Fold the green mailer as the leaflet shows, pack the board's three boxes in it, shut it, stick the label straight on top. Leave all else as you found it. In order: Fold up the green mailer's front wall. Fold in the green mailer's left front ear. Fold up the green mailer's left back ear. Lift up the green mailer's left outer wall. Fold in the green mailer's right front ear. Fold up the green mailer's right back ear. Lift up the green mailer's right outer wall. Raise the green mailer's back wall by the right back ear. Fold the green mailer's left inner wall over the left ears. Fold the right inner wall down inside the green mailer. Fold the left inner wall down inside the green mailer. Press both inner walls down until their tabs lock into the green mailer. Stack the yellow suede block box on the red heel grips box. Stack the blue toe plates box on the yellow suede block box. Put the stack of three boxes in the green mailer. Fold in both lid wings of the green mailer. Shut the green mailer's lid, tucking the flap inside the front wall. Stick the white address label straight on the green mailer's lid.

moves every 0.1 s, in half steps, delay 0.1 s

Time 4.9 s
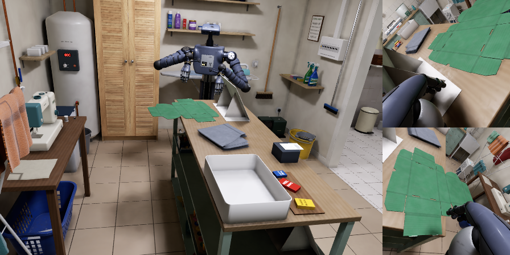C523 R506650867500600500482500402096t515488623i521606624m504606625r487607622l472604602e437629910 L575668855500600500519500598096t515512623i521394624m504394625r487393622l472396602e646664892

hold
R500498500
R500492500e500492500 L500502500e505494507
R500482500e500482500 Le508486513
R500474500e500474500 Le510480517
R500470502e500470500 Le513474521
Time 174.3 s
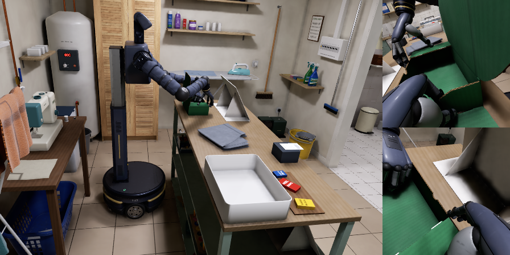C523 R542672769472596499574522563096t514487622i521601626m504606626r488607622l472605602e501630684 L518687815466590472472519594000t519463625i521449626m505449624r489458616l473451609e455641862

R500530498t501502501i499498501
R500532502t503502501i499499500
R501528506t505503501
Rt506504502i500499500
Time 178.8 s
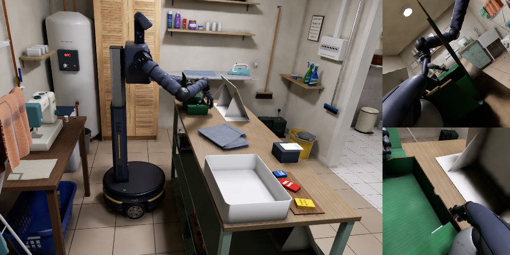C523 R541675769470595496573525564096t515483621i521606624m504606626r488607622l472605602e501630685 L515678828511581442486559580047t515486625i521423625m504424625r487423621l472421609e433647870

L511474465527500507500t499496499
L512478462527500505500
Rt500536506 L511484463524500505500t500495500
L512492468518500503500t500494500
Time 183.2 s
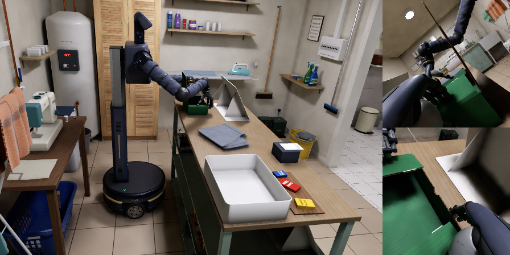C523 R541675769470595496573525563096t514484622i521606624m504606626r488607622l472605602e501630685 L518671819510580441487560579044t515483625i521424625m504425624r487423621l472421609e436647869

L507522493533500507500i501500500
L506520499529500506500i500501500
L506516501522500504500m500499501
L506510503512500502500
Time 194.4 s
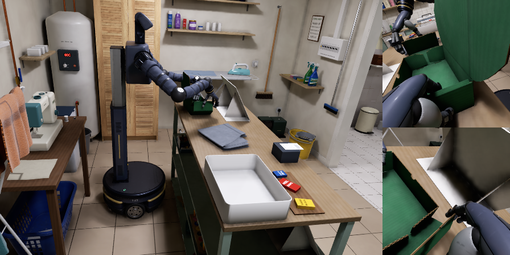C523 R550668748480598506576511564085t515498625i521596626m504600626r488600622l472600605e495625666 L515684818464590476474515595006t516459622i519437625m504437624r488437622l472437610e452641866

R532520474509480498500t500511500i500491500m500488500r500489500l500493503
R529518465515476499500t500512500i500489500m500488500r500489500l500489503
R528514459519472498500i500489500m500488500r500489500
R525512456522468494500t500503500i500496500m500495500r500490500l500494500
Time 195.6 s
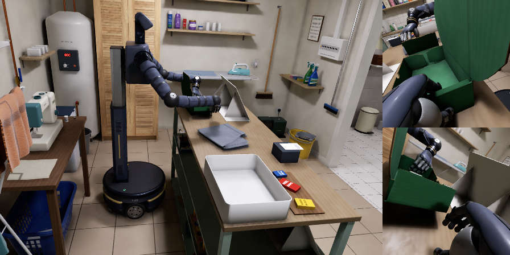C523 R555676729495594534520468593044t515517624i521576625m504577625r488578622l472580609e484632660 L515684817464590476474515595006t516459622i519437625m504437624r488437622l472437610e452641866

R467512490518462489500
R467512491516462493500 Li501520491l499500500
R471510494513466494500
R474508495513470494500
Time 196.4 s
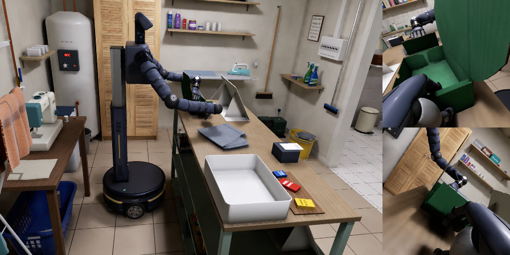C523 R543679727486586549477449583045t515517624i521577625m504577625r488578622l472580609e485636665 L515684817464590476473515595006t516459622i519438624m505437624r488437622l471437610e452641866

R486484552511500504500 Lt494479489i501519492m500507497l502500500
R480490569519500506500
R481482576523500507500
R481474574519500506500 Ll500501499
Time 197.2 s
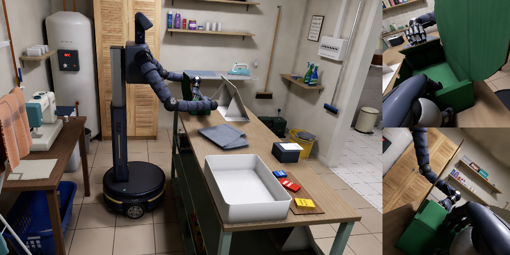C523 R535670756481575563479434573045t515517624i521577625m504576625r488578622l472580609e484644673 L515684818465590476473515595006t516459622i521438624m504437624r488437622l472437609e452641866

R492512529469502492500m500501501
R497514514467502490500
R499516506469500490500m499501501
R500514502475500493500
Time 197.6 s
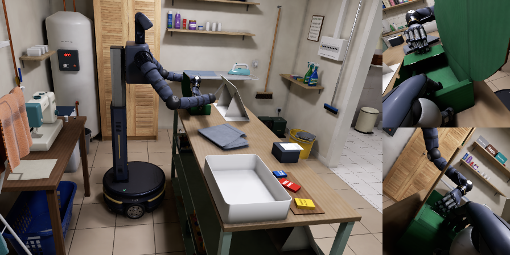C523 R534673761488589544476454585045t515517624i521577625m504577625r488578622l472580609e487640672 L515684818465590476473515595006t516459622i521438624m504437624r488437621l472437609e452641866

R500508500484500497500
Rm500499500
hold
hold
R498506510489500514500t500505500r500495500l500495500
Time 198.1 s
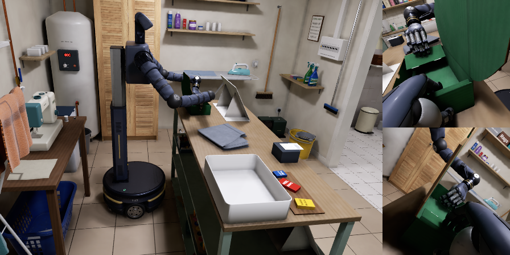C523 R534675760490593536475463589046t515517624i521577625m503578626r488578622l472580609e488638672 L515684818465590476473515595006t516459622i521438624m504437624r488438621l472437609e452641866

R494510519477498526500
R493516517470496531500r500494500l500496500
R493522507468496528500t500504500r500499500l500495500
R494524501472496527500t500506499i500497500m500498499r500498499l500498500
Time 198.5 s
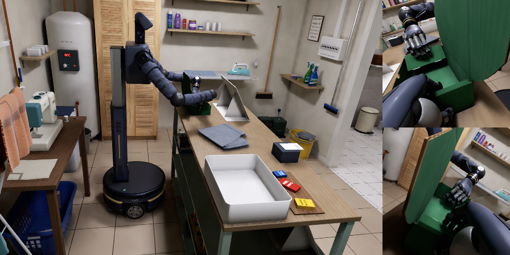C523 R532677762475594523479472594041t515521624i521577625m504577626r488574622l472575609e494636678 L515684818464590476473515595006t516459622i521438624m504437624r488438621l472437609e452641866

R496524497479496524500i500496500
R499522496486496518500t501507499i500496500m500497500r500499500 Lt494479490r500504499l502500500
R501520496494498511500t501507499i500496500m500497500l500499500
R503514496t501507499i500496500m500497500l500498500
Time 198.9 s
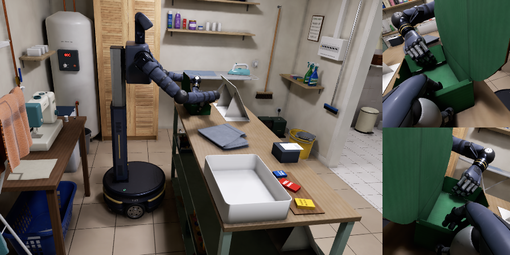C523 R531681761458591506480484597034t515525624i521573625m504575625r488573621l472573609e499634686 L515684818464590476474515595006t516459622i521438624m504438624r487438621l473437609e452641866

R503512494t500508498i500496499m500496499r500498500l500499500
R503508494t500509498i500496499m500496499 Lt495479490l499499500
R503506494t500508498i500496499m500496499l500499500
R503504496t500507499i500496500r500498499
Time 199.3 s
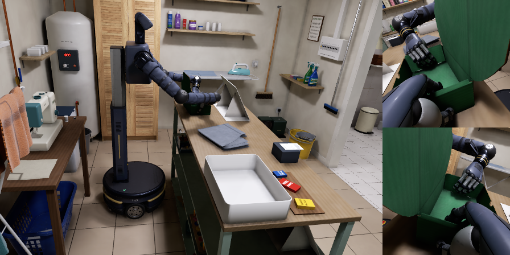C523 R531684760456590506480484597023t516532622i521568625m504571624r488573622l473572609e499635687 L515684818464590476473515595006t516459622i521438624m504438624r487438622l473437609e452641866

R503502496t500507498i500495499m501496499r500497499l500498500
R503502494t500508498i500494499m501495500
Rt500509497i500493498m500495499
Rt499510497i500492498m500494499l500498500
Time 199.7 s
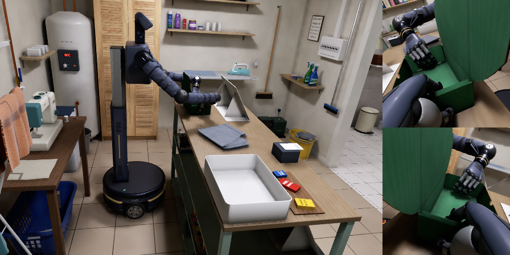C523 R531684759457590506479484597019t517535622i521567625m504570625r488571621l473571609e499635687 L515684818464590476473515595006t516459622i521438624m504438624r487438622l472436609e452641866

Rt499511497i499491498r500498500
Rt500512497m500494499l500498500
Rt500513495i499490497m500493498r500497500l500498500
Rt500515495i500489497m500492498l500498500
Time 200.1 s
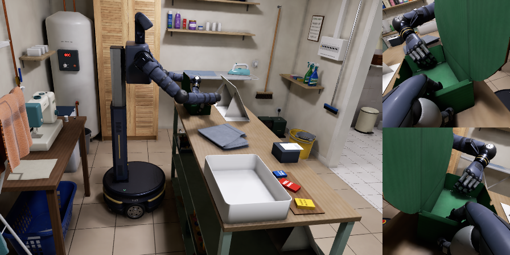C523 R531684759457590505479484597016t517536622i521566625m504568625r488570621l473570609e499635687 L515684818464590476473515595006t516459622i521438624m504438624r487438622l472436609e452641866

Rt500516494i500488496r500497499l501497500
Rt500517494r500497499
Rt500518493i500487496m501492497
hold
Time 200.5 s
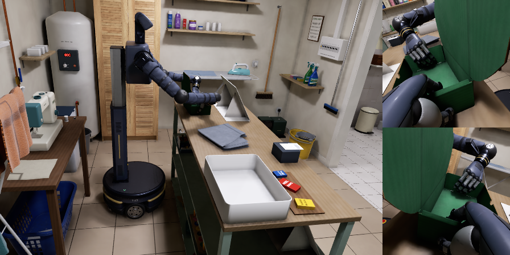C523 R531684759457590505479484597014t517537622i521565624m504567625r488569621l473569610e499635687 L515684818464590476474515595006t516459622i521438624m504438624r487438622l472436609e452641866

R500500498t500520492i499486496m501491497r500497500l500497499
R499500494500504502500 L501504496498502502500
R496500487500506502500t501522490i499485495 L500504492
R492500478502508500500t501524490i500485495m500490497r501496499 L499502484500504502500
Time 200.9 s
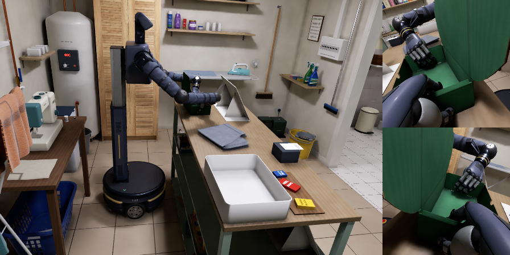C523 R531684759457590505479485597013t517537622i520564625m504566625r487568621l473568609e499635687 L515684817464590476474515595006t516459622i521438624m504438624r487438622l472436609e453641866

R489500473502510500500 L500502480500506502500
R487500471502510500500t501525488i500484494m500490496 L500502478498508502500
R487500473502510502500t501526488i499483494r500496499e483498460 L502504478498508502500
R490500478 L501504484498506502500
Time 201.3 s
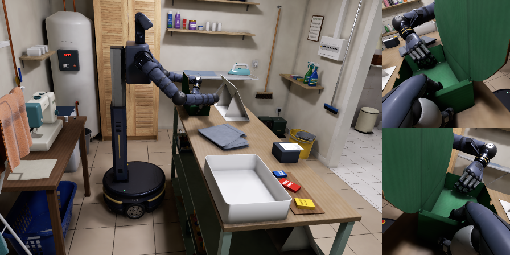C523 R528684754457590507484485597012t517538622i521564625m504565625r488567621l473568609e495636680 L516684813463590478478515596006t516459622i521438624m504438624r487438621l472436609e455641863

R495500485500506500500 L500502490m501505498r500504498l501501500
L499502496
R500500498
hold
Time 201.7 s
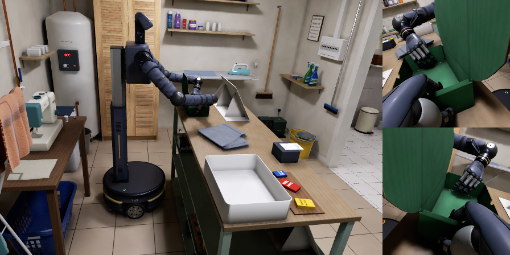C523 R527684751458590508487485598011t517538622i520564625m504565625r488567621l472567609e493635675 L516684811463590479481515597006t516459622i521438624m505438624r487438621l473436609e457641862

hold
R503502496 L502504500498492502500
R504502493 L504504501498484502500
R504504489504504503500m501489495r500496499l501498500 L503506507498486502500
R505504485506506503500 L502508513494490501500
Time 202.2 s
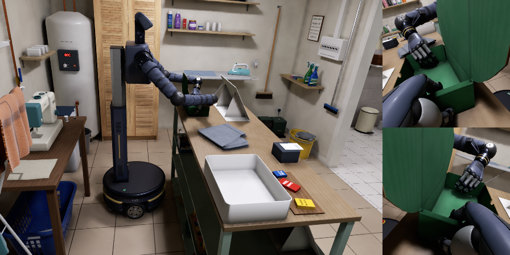C523 R527684750458590508486485598010t516539622i520564625m504565625r488567621l472567609e493635675 L516684810463590477477515596006t516460622i521440624m505438624r487438621l473436609e455641862

R506504479512510502500 L500508520486488499500t496477489r501503499
R507504473517514505500t503526487m500491497l500499500 L499508526480484498500
R508506469519516506500 L498508530478482500500t504472486i499513495m499505498r501504499l500501500
R509506467517518505500 L497510534480478500500
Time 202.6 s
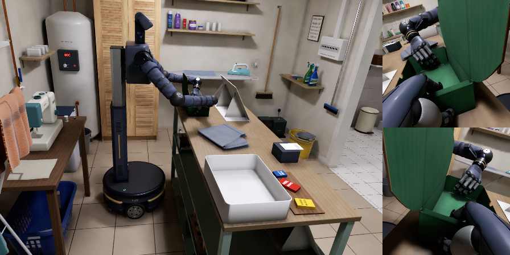C523 R527684750457589514486479597011t516539622i520564625m504565625r487566621l473569609e492636675 L516684810465590473478520595007t515461622i522440624m505438624r487438621l473434609e454642862

R510506469505518505500m501490496l500498500 L500510533491480502500l500502500
R512508472493516503500 L500512531503482505500
R509510475489514502500 L501514527505482507500t502474486l501502500
R506514479491512502500 L502518523505484507500t502474486i499517493m500508497
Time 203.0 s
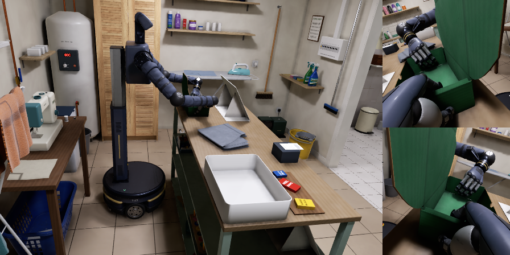C523 R527684750457590511483480596009t517541622i520565625m504566626r487566621l472571609e493636676 L516684811464590476481519596005t517457622i521438625m504438624r488438621l472431609e456642862

R506520481 L502524521
R505526483 L500530518
R505526483501512506500t502523487i500481493m500489496l501498500
L500530520
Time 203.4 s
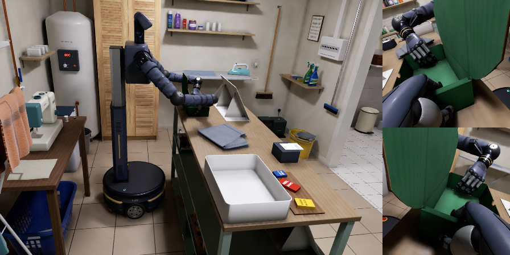C523 R527684749459591507482484597006t518543621i520564625m504564625r487565621l471570609e494635676 L516685811465591479481515597003t518456621i522438624m504438624r488439621l473432609e456641862

R505526483
L500530520496484507500
hold
R505524483 L500528520
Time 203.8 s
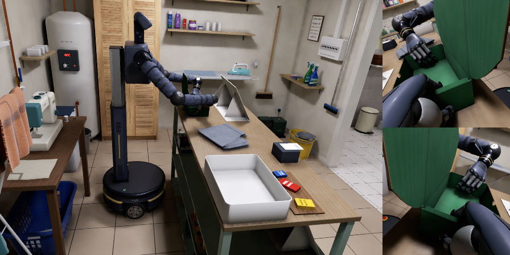C523 R527685749459591507482485597005t518544621i520563625m504563625r488564621l471570609e494635676 L516685811465591479481515597003t518456621i522438624m504438624r488439621l472432609e456641862

R505514485 L500520518e483502513
R505506485 L500512518
R505510485 L500514518
R505516485 L501520516
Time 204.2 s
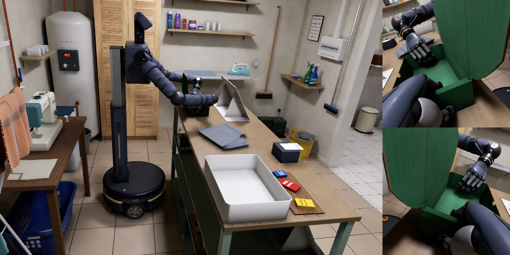C523 R527684749459591506482485597005t518544621i520563625m504563625r488564621l472570609e494635676 L516684811464591480481514597003t518456621i522438624m504438624r488439621l473432609e456640863

R505522487 L501526516
R506524489 L503530515
R506526489
R504526489501512506500t501524488i500482494r500497500
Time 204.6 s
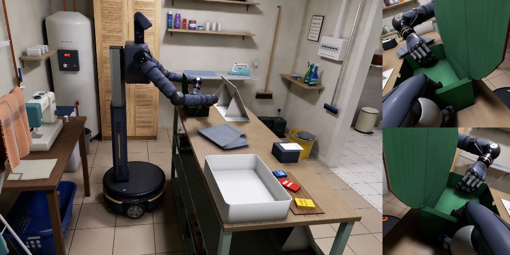C523 R527685749459591507482485597005t518543621i520563625m504563625r488564621l472570609e494635677 L516685811465591479480515597003t518456621i522439624m504439624r488439621l473432609e456640862

hold
L501530515
Rt501521489i499485494m501492497r500497499 Lt501478489i498514495m501506498
R504532489t500515493i499489496m501494498r500498500 L502538513t500484493i498511497m501504499r500502499l500501500
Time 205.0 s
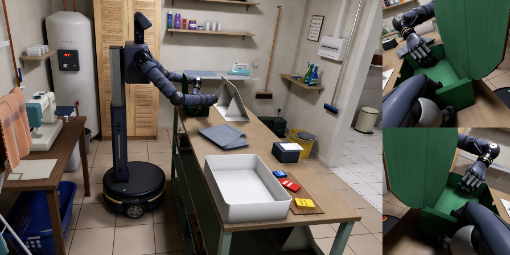C523 R527685749459591507483485597004t518543621i521562625m504562625r487563621l472570609e494635676 L516685811465591479480515597003t518457621i522439624m504439624r488439621l473432609e456640862

R504540491t499511496i500491497m500496499l501499500 L502544511t499488495i499508498m500503499r500502500
R503546494t498508497i500493498m500497499r500499500 L502550509t498491497i500506499m500502500r500501500
R503550496t498506498i500495498r500499500 L503554507t498493498i500505499m500501500l500501500
R502550498t498505499i500496499m500499500 L503552505t497494498i500504499
